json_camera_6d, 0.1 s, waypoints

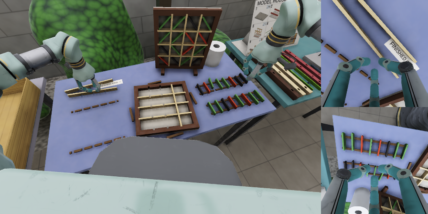R 383 -137 586, 0 54 84, -100 -6 4, 20, tips 0 -18 147, 16 9 146, -16 9 146. L -342 -97 704, 1 54 84, -7 -84 54, 21, tips 0 19 147, 16 -9 147, -16 -10 147. Base. Camera 598, 0 -54 -84
{"right": {"position": [0.383, -0.137, 0.586], "rotation": [-0.068, 0.840, -0.539, -0.998, -0.058, 0.037], "gripper": 0.020, "thumb": [0.000, -0.018, 0.147], "index": [0.016, 0.009, 0.146], "middle": [-0.016, 0.009, 0.146]}, "left": {"position": [-0.342, -0.097, 0.704], "rotation": [-0.997, 0.067, -0.034, -0.075, -0.841, 0.536], "gripper": 0.021, "thumb": [0.000, 0.019, 0.147], "index": [0.016, -0.009, 0.147], "middle": [-0.016, -0.010, 0.147]}, "base": [0.000, 0.000, 0.000]}

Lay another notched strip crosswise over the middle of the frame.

{"right": {"position": [0.383, -0.137, 0.586], "rotation": [-0.069, 0.840, -0.538, -0.998, -0.058, 0.037], "gripper": 0.020, "thumb": [0.000, -0.018, 0.146], "index": [0.016, 0.009, 0.146], "middle": [-0.016, 0.009, 0.146]}, "left": {"position": [-0.379, -0.097, 0.715], "rotation": [-0.979, 0.170, -0.111, -0.203, -0.825, 0.528], "gripper": 0.021, "thumb": [0.000, 0.019, 0.146], "index": [0.015, -0.009, 0.147], "middle": [-0.016, -0.009, 0.147]}, "base": [0.000, 0.000, 0.000]}
